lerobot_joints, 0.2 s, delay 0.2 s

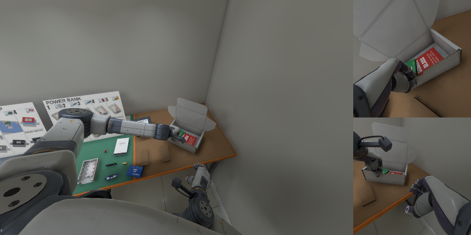R joints 4 20 -72 128 -41 -88 101, 339 19 101, 34 39 -86, 89 -42 17, 40, tips 15 20 124, 21 74 125, 4 74 125, -12 75 122, -27 77 109. L joints 62 48 -96 110 24 -57 76, 516 166 59, 0 0 -100, -99 13 0, 0, tips 15 -41 124, 24 -52 125, 7 -53 125, -10 -43 56, -22 -42 50. Torso joints 781. Base. Camera 126 25 692, 66 22 -72, 31 -95 0
{"right_j1.pos": 3.7, "right_j2.pos": 19.9, "right_j3.pos": -71.9, "right_j4.pos": 127.8, "right_j5.pos": -40.6, "right_j6.pos": -87.8, "right_j7.pos": 100.9, "right_grip.pos": 41, "right_thumb_x.pos": 15.3, "right_thumb_y.pos": 19.7, "right_thumb_z.pos": 124.2, "right_index_x.pos": 20.9, "right_index_y.pos": 74.4, "right_index_z.pos": 125.2, "right_middle_x.pos": 4.1, "right_middle_y.pos": 74.4, "right_middle_z.pos": 125.2, "right_ring_x.pos": -12.4, "right_ring_y.pos": 75.2, "right_ring_z.pos": 121.8, "right_little_x.pos": -27.4, "right_little_y.pos": 76.8, "right_little_z.pos": 109.1, "left_j1.pos": 61.7, "left_j2.pos": 48.2, "left_j3.pos": -96.2, "left_j4.pos": 109.8, "left_j5.pos": 23.7, "left_j6.pos": -57.4, "left_j7.pos": 76.5, "left_grip.pos": 0, "left_thumb_x.pos": 15.1, "left_thumb_y.pos": -41.0, "left_thumb_z.pos": 124.0, "left_index_x.pos": 23.9, "left_index_y.pos": -51.9, "left_index_z.pos": 125.4, "left_middle_x.pos": 6.6, "left_middle_y.pos": -52.8, "left_middle_z.pos": 125.0, "left_ring_x.pos": -10.4, "left_ring_y.pos": -42.8, "left_ring_z.pos": 55.5, "left_little_x.pos": -22.0, "left_little_y.pos": -41.7, "left_little_z.pos": 50.5, "t1.pos": 781.3, "forward.pos": 0.0, "left.pos": 0.0, "turn_left.pos": 0.0}

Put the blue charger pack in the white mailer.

{"right_j1.pos": 3.7, "right_j2.pos": 20.0, "right_j3.pos": -71.9, "right_j4.pos": 127.8, "right_j5.pos": -40.6, "right_j6.pos": -87.8, "right_j7.pos": 100.9, "right_grip.pos": 41, "right_thumb_x.pos": 15.4, "right_thumb_y.pos": 19.6, "right_thumb_z.pos": 124.2, "right_index_x.pos": 20.9, "right_index_y.pos": 74.5, "right_index_z.pos": 125.1, "right_middle_x.pos": 4.1, "right_middle_y.pos": 74.5, "right_middle_z.pos": 125.2, "right_ring_x.pos": -12.5, "right_ring_y.pos": 75.0, "right_ring_z.pos": 121.8, "right_little_x.pos": -27.3, "right_little_y.pos": 76.7, "right_little_z.pos": 109.1, "left_j1.pos": 61.7, "left_j2.pos": 48.2, "left_j3.pos": -96.2, "left_j4.pos": 109.9, "left_j5.pos": 23.7, "left_j6.pos": -57.6, "left_j7.pos": 76.5, "left_grip.pos": 4, "left_thumb_x.pos": 15.4, "left_thumb_y.pos": -36.5, "left_thumb_z.pos": 123.7, "left_index_x.pos": 23.7, "left_index_y.pos": -56.4, "left_index_z.pos": 124.8, "left_middle_x.pos": 7.4, "left_middle_y.pos": -57.0, "left_middle_z.pos": 124.4, "left_ring_x.pos": -10.6, "left_ring_y.pos": -43.0, "left_ring_z.pos": 55.2, "left_little_x.pos": -21.3, "left_little_y.pos": -40.9, "left_little_z.pos": 51.1, "t1.pos": 781.4, "forward.pos": 0.0, "left.pos": 0.0, "turn_left.pos": 0.0}
